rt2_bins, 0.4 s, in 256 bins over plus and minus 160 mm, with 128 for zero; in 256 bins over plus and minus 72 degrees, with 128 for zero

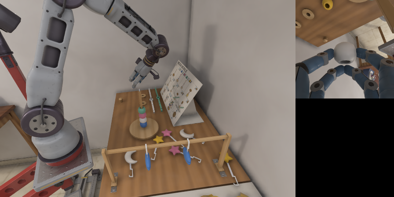R 707 138 1028, -37 51 -78, -81 -58 0, 35, tips 18 -25 146, 18 26 146, -18 4 146, -18 -7 146. Base. Camera 457 -575 1382, 35 77 -53, 89 -45 -8

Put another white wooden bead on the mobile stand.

0 119 74 152 130 128 109 213 128 128 128 128 128 128 128 128 128 128 128 128 128 128 128
